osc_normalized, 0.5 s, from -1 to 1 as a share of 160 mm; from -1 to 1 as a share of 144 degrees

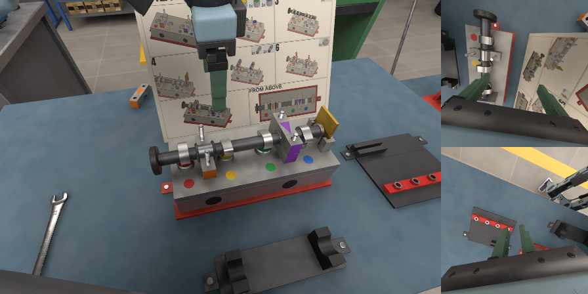R 391 -322 1000, 0 0 -100, -82 58 0, 22. L 516 63 1022, 1 -2 -100, 96 30 0, 100. Base. Head 8 51. Camera 212 10 1231, 62 8 -78, 13 -99 0

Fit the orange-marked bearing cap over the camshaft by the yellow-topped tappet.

[0.218, 0.072, -0.342, 0.000, -0.001, 0.332, 0.60, -0.124, 0.694, -0.173, -0.017, -0.003, -0.045, -0.81, 0.000, 0.000, 0.000, 0.000, 0.000]
